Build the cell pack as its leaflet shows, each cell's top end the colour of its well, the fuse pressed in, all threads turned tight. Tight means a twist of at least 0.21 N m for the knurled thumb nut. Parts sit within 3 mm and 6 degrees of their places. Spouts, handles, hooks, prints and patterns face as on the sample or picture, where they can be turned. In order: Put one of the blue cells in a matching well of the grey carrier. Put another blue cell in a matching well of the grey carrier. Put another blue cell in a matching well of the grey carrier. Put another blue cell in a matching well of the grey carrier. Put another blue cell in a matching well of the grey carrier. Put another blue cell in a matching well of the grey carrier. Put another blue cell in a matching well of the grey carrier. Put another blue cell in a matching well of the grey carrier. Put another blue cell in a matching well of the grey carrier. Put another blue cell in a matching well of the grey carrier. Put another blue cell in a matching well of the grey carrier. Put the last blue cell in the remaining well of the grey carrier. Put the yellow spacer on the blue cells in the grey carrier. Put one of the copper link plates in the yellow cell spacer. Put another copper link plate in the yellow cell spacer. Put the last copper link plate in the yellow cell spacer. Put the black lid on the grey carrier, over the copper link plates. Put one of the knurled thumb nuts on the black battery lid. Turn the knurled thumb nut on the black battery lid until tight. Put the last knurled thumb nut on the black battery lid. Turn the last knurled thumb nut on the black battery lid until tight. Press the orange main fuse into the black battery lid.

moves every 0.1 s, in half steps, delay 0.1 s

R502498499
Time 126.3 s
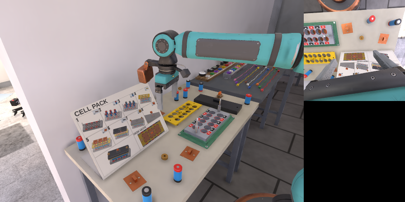C528 R512586410500600500446500416110

R504506489500492500500
R506518475500478500460
R510538453500458500460
R511556432500440500463
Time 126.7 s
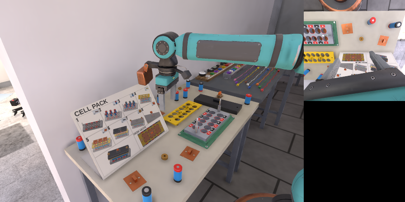C528 R512589407500600500455500410070

R513570418500428500500
R517574412500422500500
R518576409498420501500
R516578410498418501500
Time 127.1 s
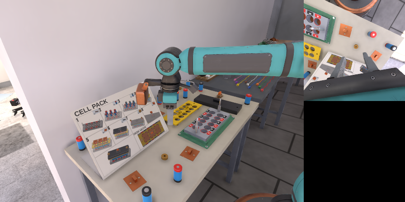C528 R514600395501600501492501400052

R516578410498418501500
R514580411498418501500
R516580414498420501500
R515582421498424501500
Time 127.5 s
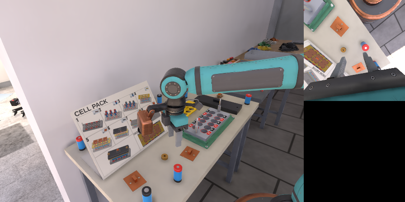C528 R516616378500600500545500411052

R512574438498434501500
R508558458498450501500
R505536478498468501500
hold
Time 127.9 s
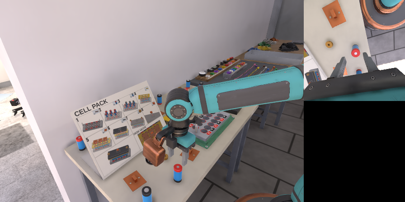C528 R517627369500600500572500431052

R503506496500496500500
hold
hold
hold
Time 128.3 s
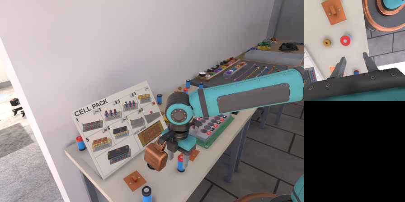C528 R518628369500600500573500432052

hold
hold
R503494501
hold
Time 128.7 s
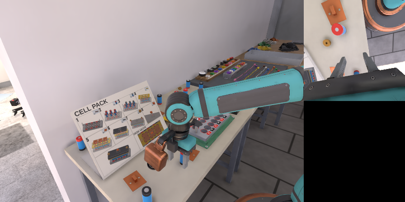C528 R518628369500600500573500432052

hold
hold
R503496501
R506482508
R513468522
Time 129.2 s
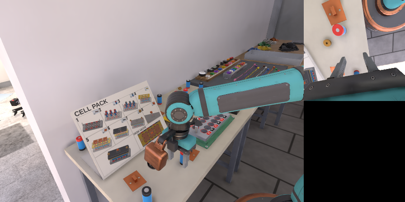C528 R518627369500600500573500432052

R525464550
R536474578
R541494596
R540512594
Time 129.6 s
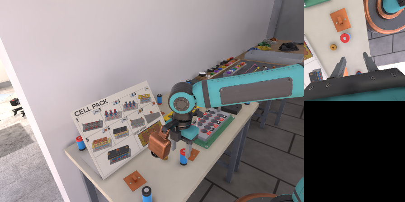C528 R523622380500600500573500432052

R530528570
R520532541
R511524517
R504512505
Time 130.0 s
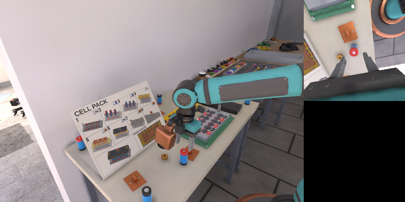C528 R527627389500600500573500432052

hold
hold
hold
R502516499
R502534499
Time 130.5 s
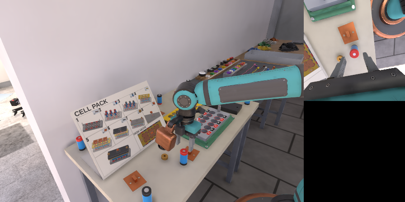C528 R527628389500600500573500432052

R502550499
R500550500
R500540500
R502528499
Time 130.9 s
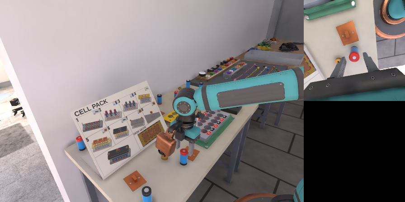C528 R527636389500600500573500432052

hold
hold
R502500499
R502498499500500500460
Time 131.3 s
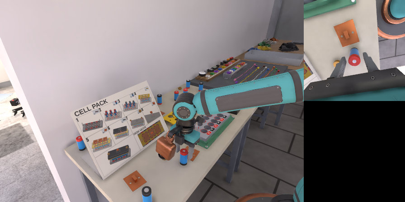C528 R527639389500600500573500432052

R502498499500500500460
R502498499500500500460
hold
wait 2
R503476501
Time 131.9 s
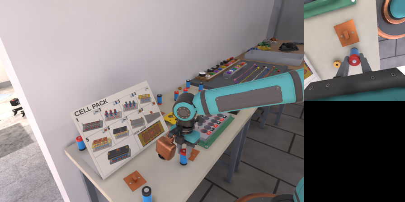C528 R527639389500600500573500432031

R504450505
R513418514
R524398526
R546400544
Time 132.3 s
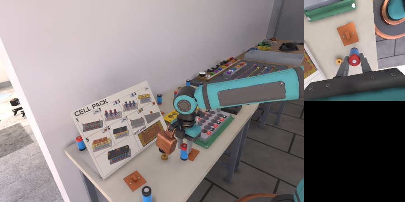C528 R528628391500600500573500432031

R566412561
R586438571
R596462578
R600482585
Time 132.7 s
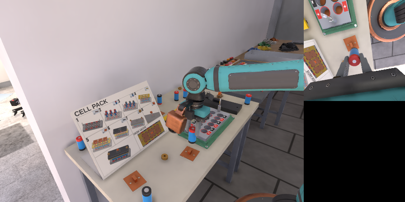C528 R541616402500600499573500432031

R596492591
R584498603
R570502610
R547516613
